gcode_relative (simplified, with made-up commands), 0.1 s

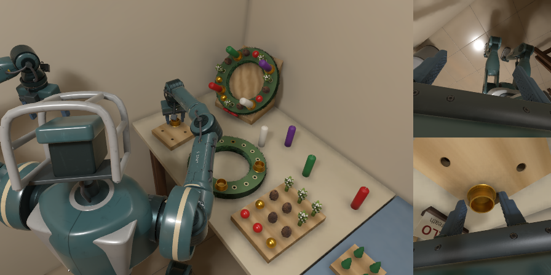R 647 -22 846, 22 10 -97, -43 90 -1, 54. L 302 286 1084, 0 0 -100, 0 -100 0, 110. Base. Camera -351 -334 1716, 72 12 -68, 19 -98 2

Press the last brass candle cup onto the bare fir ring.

G4 P0
